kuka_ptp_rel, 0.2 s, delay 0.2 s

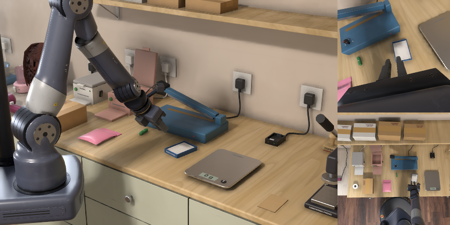R joints -30 27 118 -42 -6 -143, 441 238 100, 51 38 -77, 60 -80 0, 18. Torso joints 532. Camera 267 -1417 823, 11 92 -37, 99 -12 -1

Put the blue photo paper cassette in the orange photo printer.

PTP_REL {A1 0.01, A2 0.01, A3 -0.02, A4 -0.13, A5 0.01, A6 0.12}
